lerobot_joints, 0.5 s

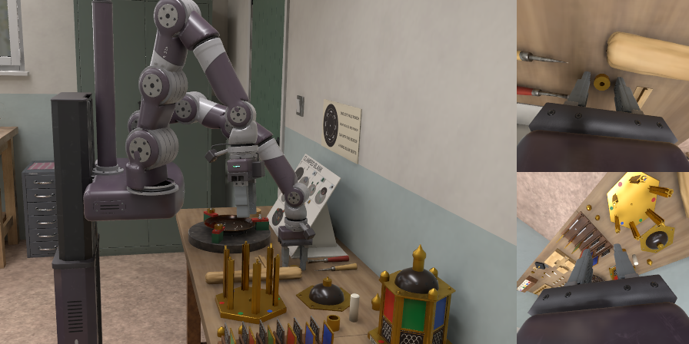R joints 34 12 -10 148 164 -23 -170, 272 -361 1106, 5 -16 -99, 51 85 -11, 40. L joints -31 65 27 51 -1 36 122, 484 -65 835, 1 0 -100, -100 0 -1, 45. Torso joints 807. Base. Camera 25 -1561 1470, 22 95 -22, 98 -21 3
{"right_j1.pos": 34.2, "right_j2.pos": 12.2, "right_j3.pos": -10.2, "right_j4.pos": 147.9, "right_j5.pos": 164.3, "right_j6.pos": -23.0, "right_j7.pos": -169.9, "right_grip.pos": 43, "left_j1.pos": -31.0, "left_j2.pos": 65.5, "left_j3.pos": 26.7, "left_j4.pos": 51.2, "left_j5.pos": -0.6, "left_j6.pos": 36.4, "left_j7.pos": 121.6, "left_grip.pos": 48, "t1.pos": 807.3, "forward.pos": 0.0, "left.pos": 0.0, "turn_left.pos": 0.0}

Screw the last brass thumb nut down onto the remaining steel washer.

{"right_j1.pos": 34.2, "right_j2.pos": 12.2, "right_j3.pos": -10.2, "right_j4.pos": 147.9, "right_j5.pos": 164.3, "right_j6.pos": -23.0, "right_j7.pos": -169.9, "right_grip.pos": 43, "left_j1.pos": -31.0, "left_j2.pos": 65.5, "left_j3.pos": 26.6, "left_j4.pos": 51.2, "left_j5.pos": -0.7, "left_j6.pos": 36.6, "left_j7.pos": 121.6, "left_grip.pos": 0, "t1.pos": 807.3, "forward.pos": 0.0, "left.pos": 0.2, "turn_left.pos": 0.0}
